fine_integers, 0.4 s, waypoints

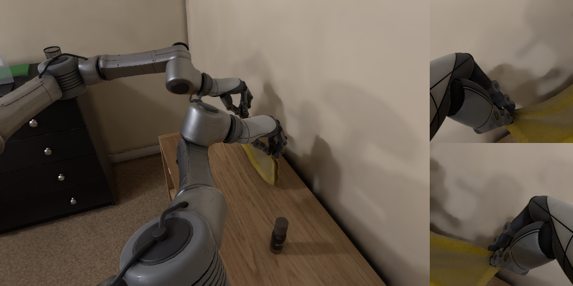R 776 213 138, 44 -2 -90, 90 -3 44, 0, tips 17 42 135, 26 55 136, 5 56 136, -11 51 132. L 783 407 134, 43 -2 -90, -90 3 -43, 0, tips 17 -41 135, 27 -54 135, 7 -57 136, -11 -52 131. Camera 453 -273 627, 25 73 -64, 94 -33 -1
77617,21302,13843,19981,19337,4456,0,1703,4200,13520,2635,5530,13609,477,5631,13618,-1113,5145,13160,78289,40690,13385,-19455,20075,-4610,0,1682,-4064,13515,2695,-5374,13548,650,-5714,13553,-1130,-5165,13126

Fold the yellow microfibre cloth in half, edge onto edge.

77416,21257,13709,19986,19328,4451,0,2235,8114,11476,1977,3324,12575,594,4412,12925,-1114,5140,13161,78038,40725,13234,-19451,20080,-4619,0,1885,-6176,12753,2224,-4200,13077,617,-5086,13238,-1156,-5232,13135
